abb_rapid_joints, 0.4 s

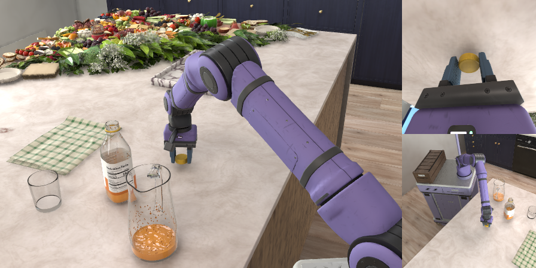R joints 51 57 -18 74 20 52 24, 596 -734 37, 0 -1 -100, 99 -13 0, 39. Camera 570 497 792, -3 -88 -48, -100 4 -2
MoveAbsJ [50.9,57.1,-18.3,73.8,19.5,51.6,24.3], vmax, fine, tool0;
g_MoveTo 39.0;

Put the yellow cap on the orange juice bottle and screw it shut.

MoveAbsJ [52.7,50.2,-11.6,73.9,10.8,56.5,-2.2], vmax, fine, tool0;
g_MoveTo 29.3;
